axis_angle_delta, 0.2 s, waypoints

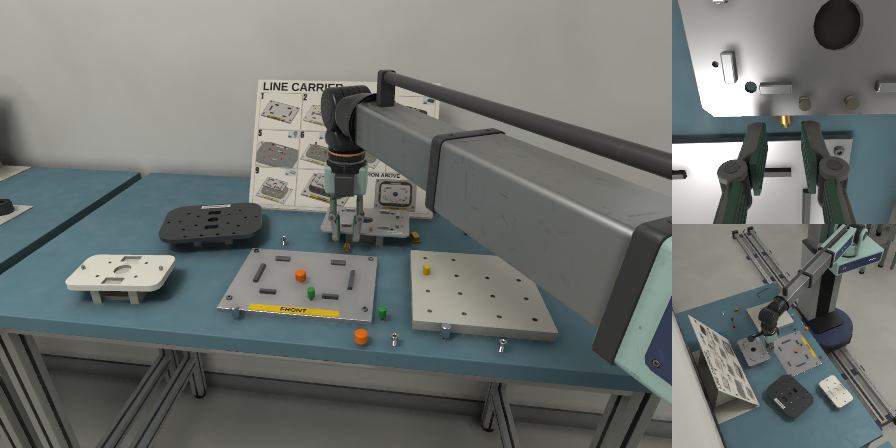R 463 -725 896, 0 0 -100, -100 -1 0, 25. Base. Camera 385 -22 1279, 12 -88 -46, -99 -14 0

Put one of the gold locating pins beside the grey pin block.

position: 0.0 0.0 -0.4; rotation: 0.19 -0.52 0.83 0.5
base: 0.0 0.0 0.0
